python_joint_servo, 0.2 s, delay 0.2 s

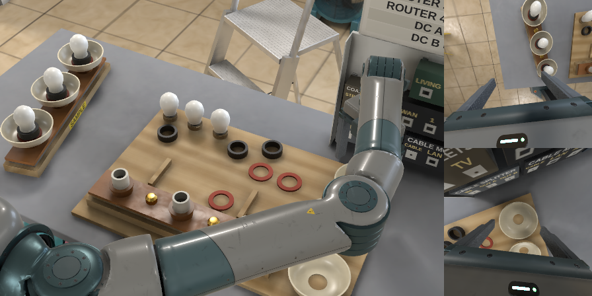R joints 90 51 -85 64 -93 94 -137, 705 -509 944, 0 -1 -100, -50 -87 1, 128. L joints -28 135 37 90 129 -90 25, 564 409 1205, 0 0 -100, 0 -100 0, 128. Torso joints 665. Base. Camera -264 -633 1917, 65 31 -70, 43 -90 -1
right.servo_j([1.564, 0.885, -1.476, 1.113, -1.620, 1.648, -2.392])
right.gripper.move(0.128)
left.servo_j([-0.489, 2.358, 0.637, 1.569, 2.246, -1.563, 0.434])
left.gripper.move(0.128)
torso.move(0.665)
base.move(0.000, 0.000, 0.000)

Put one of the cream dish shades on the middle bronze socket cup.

right.servo_j([1.549, 0.877, -1.478, 1.090, -1.624, 1.631, -2.407])
